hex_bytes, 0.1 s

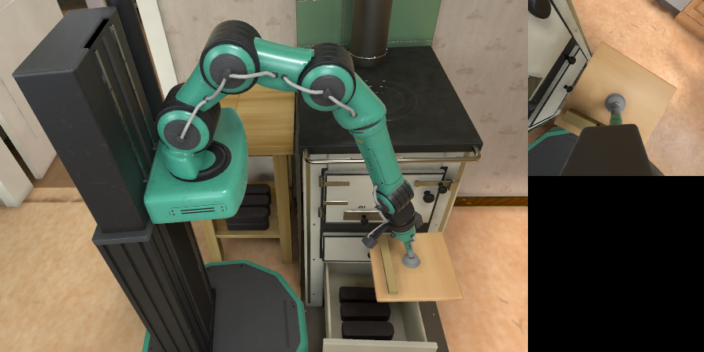R 313 876 597, 32 95 3, 49 -14 -86, 0. Camera 1493, -6 68 74, 100 8 0

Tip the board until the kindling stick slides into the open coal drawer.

7EE7F9839800800800FFF
